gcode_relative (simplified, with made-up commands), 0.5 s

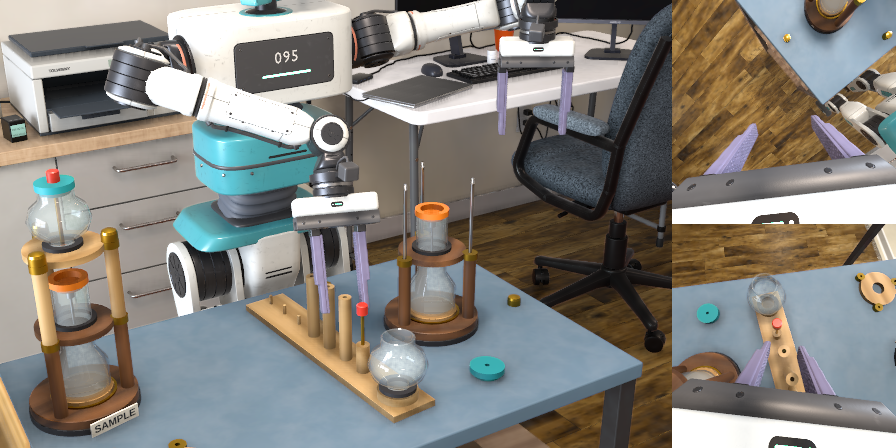R 580 -128 107, 40 -13 -91, -32 -95 0, 50. L 400 380 258, 0 1 -100, -55 -83 0, 100. Base. Camera 1709 -756 779, -81 44 -39, 49 87 -2

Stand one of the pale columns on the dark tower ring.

T1 G91 G1 X0.0 Y0.3 Z-0.8 A0.0 B0.0 C0.0 S9.8
